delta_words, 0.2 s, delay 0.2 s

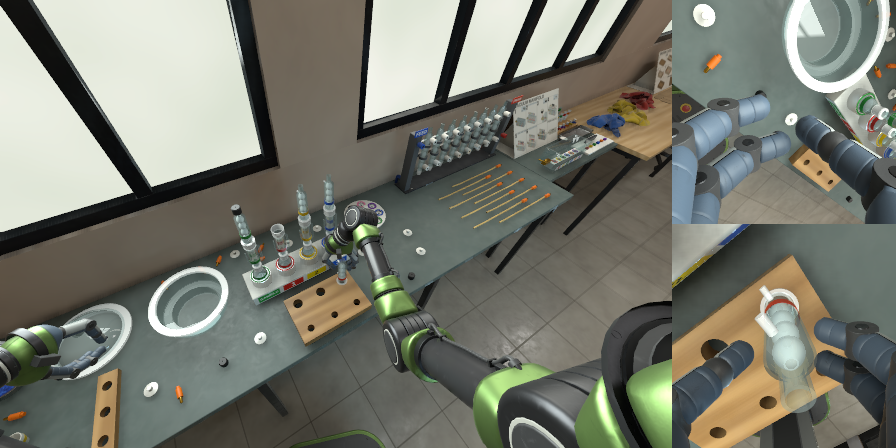R 19 801 538, 8 100 0, 100 -8 2, 38, tips 0 -28 146, 12 27 147, -12 27 146. L -486 580 191, 9 91 40, 22 -41 89, 9, tips 0 16 145, 12 -17 147, -12 -2 144. Base. Camera 1691, 0 74 67, 100 0 0

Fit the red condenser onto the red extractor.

R down 11 tipaway 0 open 1t500500500i500500500m500500500 L right 0 close 1t500500499i500500500m500500500 B500500500
